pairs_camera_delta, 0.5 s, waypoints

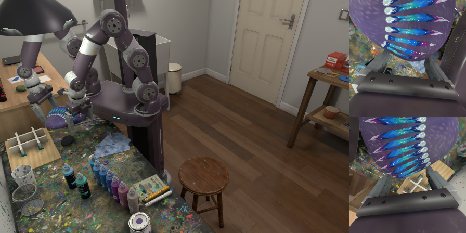R -603 -15 1154, 23 83 51, -18 55 -81, 92. L -435 23 1105, -16 74 65, 56 -47 68, 94. Base. Camera 829, 0 -83 -56

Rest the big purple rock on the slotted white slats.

R: position x=-69 y=-11 z=+33 rotation rx=-0.2 ry=-1.3 rz=-2.2 grip=-2 | L: position x=-79 y=-21 z=+41 rotation rx=+0.6 ry=-3.0 rz=+0.1 grip=-2 | base forward=+0 left=+0 turn_left=+0.0
